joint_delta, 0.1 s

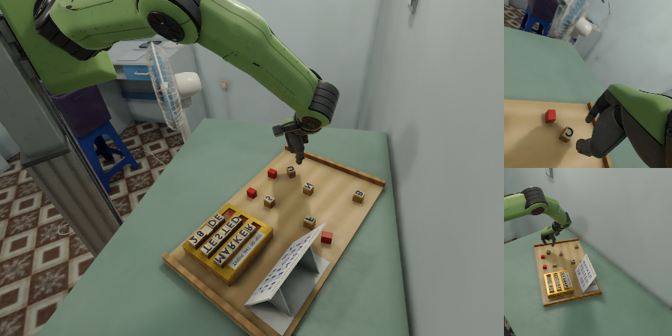R joints -54 115 76 52 54, 427 -466 903, 7 -1 -100, 33 94 1, 19, tips 16 23 124, 16 71 126, 6 43 74, -10 40 66. Torso joints 689. Base. Camera 46 -919 1361, 37 67 -64, 84 -54 -8

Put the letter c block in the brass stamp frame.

R505502494514505499t500500500i500500500m500500500r500501499 T479
